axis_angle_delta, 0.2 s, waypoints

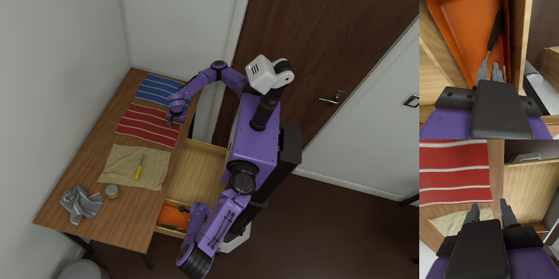R 422 -153 258, 0 -1 -100, -100 -8 0, 48. L 183 282 69, 0 0 -100, 38 93 0, 13. Base. Camera 215 655 1365, 1 -58 -82, -97 -21 14

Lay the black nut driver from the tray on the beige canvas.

right position: 0.0 0.0 0.0
left position: -0.1 0.1 -0.1; rotation: -0.91 -0.34 0.24 0.1
base: 0.0 0.0 0.0
